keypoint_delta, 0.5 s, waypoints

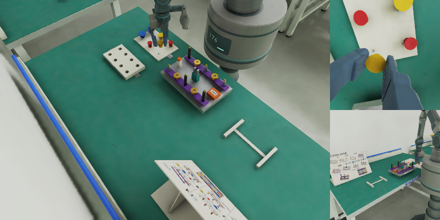R -33 760 878, 0 100 0, 99 0 16, 29. Base. Camera 1652, -3 84 54, 100 3 0

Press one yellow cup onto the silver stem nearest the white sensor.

R535411354529501503471501494 B500500500
